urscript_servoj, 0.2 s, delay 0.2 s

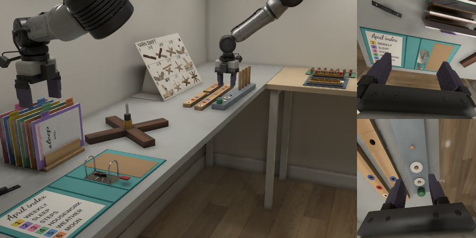R joints -46 51 -5 108 36 -54 114, 125 -449 97, 0 0 -100, -100 4 0, 47. L joints -12 61 -11 112 54 -81 25, 330 448 239, 0 0 -100, 0 -100 0, 94. Torso joints 752. Base. Camera -456 1215 518, 42 -85 -32, -90 -44 -2
servoj([-0.8111, 0.8857, -0.0855, 1.8903, 0.6233, -0.9355, 1.9813]) # right
rq_move(127) # right
servoj([-0.2105, 1.0718, -0.1935, 1.9619, 0.9505, -1.4061, 0.4396]) # left
rq_move(0) # left
set_torso([0.752])
set_base([0.000, 0.000, 0.0000])

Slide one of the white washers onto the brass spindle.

servoj([-0.7862, 0.8682, -0.1065, 1.8361, 0.6229, -0.9087, 1.9527]) # right
servoj([-0.2102, 1.0713, -0.1942, 1.9622, 0.9495, -1.4063, 0.4402]) # left
set_base([0.000, 0.000, -0.0002])
